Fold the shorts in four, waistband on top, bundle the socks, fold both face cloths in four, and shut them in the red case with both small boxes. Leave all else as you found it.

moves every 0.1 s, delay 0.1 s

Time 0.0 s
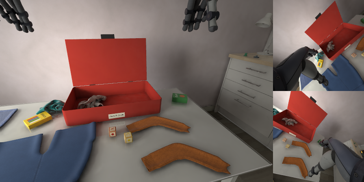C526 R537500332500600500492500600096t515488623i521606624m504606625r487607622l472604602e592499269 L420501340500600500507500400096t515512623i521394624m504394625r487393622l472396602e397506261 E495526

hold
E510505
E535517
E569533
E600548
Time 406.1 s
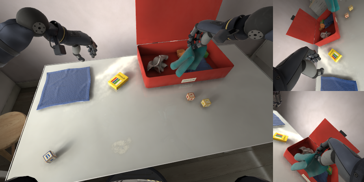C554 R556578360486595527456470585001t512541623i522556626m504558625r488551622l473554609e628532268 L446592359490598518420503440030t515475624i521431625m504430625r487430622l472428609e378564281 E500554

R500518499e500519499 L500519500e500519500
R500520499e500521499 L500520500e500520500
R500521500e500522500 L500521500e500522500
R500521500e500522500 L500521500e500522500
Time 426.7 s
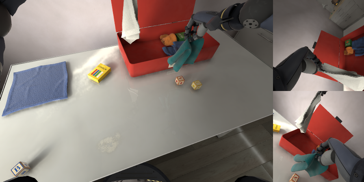C554 R550571363488595527461470587001t512541623i522556626m504558625r488551622l473554609e625527272 L495525392495587548439536429000t513463625i517449625m504450627r487453622l472451610e426526309 E500554

R476491514500506499500 L476488493501497495500
R474495515499505499500 L475493493500497496500e478500493
R472496516499504500500e474487523 L475496494499497497500e479499492
R472497516499504500500 L475496493499497497500
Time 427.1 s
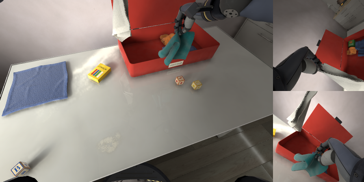C554 R540568369490596526467472590001t512541623i522556626m504558625r488551622l473554609e616522282 L486520389498587549444540427000t513463625i517450625m504450627r487453622l472451610e418526307 E500554

R472497516500504500500 L475497493499497497500
R471498517499504500500 L475497493500497497500
R471499517499504499500 L475497493500497497500
R470499517499505499500e467494521 L475498493499497498500
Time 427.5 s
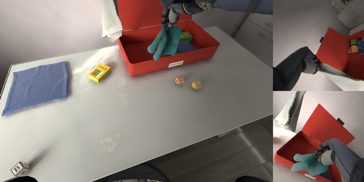C554 R528567376492596525473474592001t512541623i522556625m504558625r488551622l473554609e604518291 L475518386500587548450542424000t513463625i517450625m504450627r487453622l472451610e409527303 E500554

R469498517499504500500e466494519 L475498493499497498500
R472499516499504500500e467496517 L476499494500497498500
R475499514500503500500e471499514 L479499495500498498500
R479499512500503500500e475500511 L483499495499499498500
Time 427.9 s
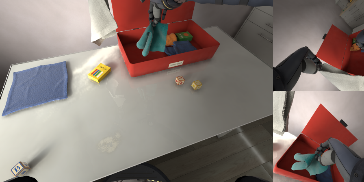C554 R517567383494597524477475594001t512541623i522556625m504558625r488551622l473554609e590516300 L466518384501588548454543422000t513463625i517450625m504450627r487453622l472451610e401529300 E500554

R483500510e479500509 L487499496499499498500
R487500508500502500500 L490499497
R491500505 L493500497500499499500
R495499502 L496500498
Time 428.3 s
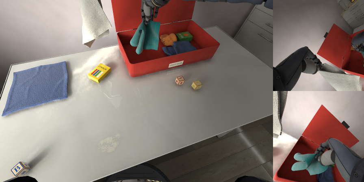C554 R509567387495597524481476595001t512541623i522556625m504558625r488551622l473554609e581516304 L459518382502588547456543421000t513463625i517450625m504450627r487453622l472451610e397530297 E500554

R499499501
hold
hold
hold
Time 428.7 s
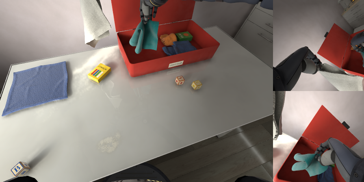C554 R508567388495597524481476595001t512541623i522556625m504558625r488551622l473554609e579517304 L459518382502588547457544421000t513463625i517450625m504450627r487453622l472451610e396530297 E500554

R501499499
L499500500 B500500502
R502499500500501500500 L498500499500499500500 B500500504
R503500500 L496500499 B500500506
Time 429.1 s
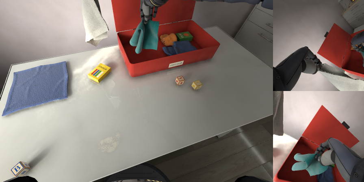C554 R508567388495597524481476595001t512541623i522556625m504558625r488551622l473554609e580517304 L458518382502588547457543421000t513463625i517450625m504450627r487453622l472451610e396530297 E500554

R504500500 L495499499 B500500507
R506500499500501500500 L495499499500499500500 B500500509
R508499499 L496500498 B500500510
R510499499500502500500 L496500498 B500500512
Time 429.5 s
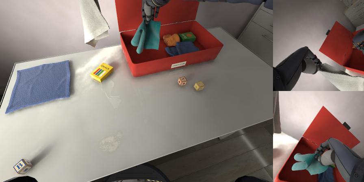C554 R510567388495597524482476595001t512541623i522556625m504558625r488551622l473554609e581517303 L457518382502588547458544420000t513463625i517450625m504450627r487453622l472451610e395530296 E500554

R511500499500502500500 L496500498 B500500513
R513500499500502499500 L496500499500499500500 B500500515
R515500498500503499500 L496500499 B500500516
R517500498500503500500 L497500499 B500500517
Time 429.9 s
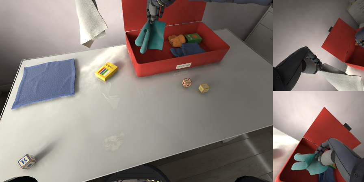C554 R515567387496597524484476596001t512541623i522556625m504558625r488551622l473554609e584517303 L455518381501588547459544420000t513463625i517450625m504450627r487453622l472451610e394531295 E500554

R519500497500503500500 L497499498 B500500518
R521499497500504500500e512497493 L497499498500499500500 B500500519
R521500497500504500500e512497492 L496499499 B500500521
R521500497500504500500e513498492 L496500499 B500500522
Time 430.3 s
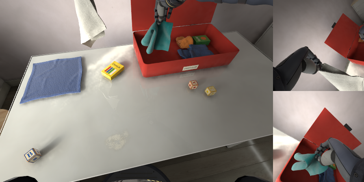C554 R524567386498597524490475596001t512541623i522556625m504558625r488551622l473554609e590516299 L454518381501588547460544420000t513463625i517450625m504450627r487453622l472451610e394531295 E500554

R523500496499504500500e515500492 L496500499500499500500 B500500523
R525499495499504500500e516500491 L498500499 B500500523
R526500494500504500500e517500489 L499500499 B500500523
R527500494500505500500e517501489 L499500499 B500500524
